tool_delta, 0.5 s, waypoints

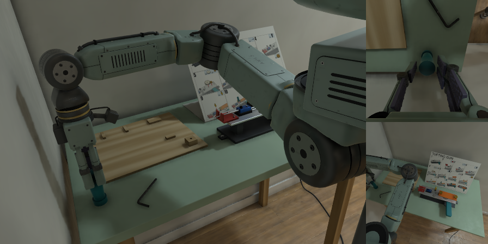R -242 370 496, 0 100 0, 43 0 -90, 43. Base. Camera 457, -4 46 89, 100 9 0

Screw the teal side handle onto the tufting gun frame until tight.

R500500507500500502460 B499500500
